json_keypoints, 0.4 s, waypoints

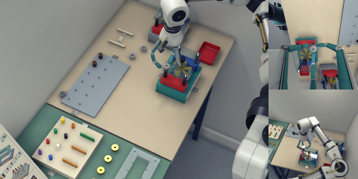R 472 -236 144, 0 0 -100, 88 -48 0, 37, tips 0 -25 199, 22 12 199, -21 13 199. Base. Camera 48 793 1439, 29 -53 -80, -85 -52 4
{"arm": {"points": [471.5, -236.2, 264.1, 446.7, -222.5, 144.0, 496.5, -250.0, 144.1], "thumb": [0.0, -25.0, 198.9], "index": [21.6, 12.3, 199.0], "middle": [-21.2, 12.7, 199.3]}, "base": [0.0, 0.0, 0.000]}

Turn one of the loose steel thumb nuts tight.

{"arm": {"points": [471.7, -236.3, 263.9, 453.9, -221.9, 144.0, 489.2, -250.4, 143.9], "thumb": [0.0, -19.6, 198.9], "index": [16.4, 9.0, 199.0], "middle": [-14.2, 8.6, 199.3]}, "base": [0.0, 0.1, 0.000]}
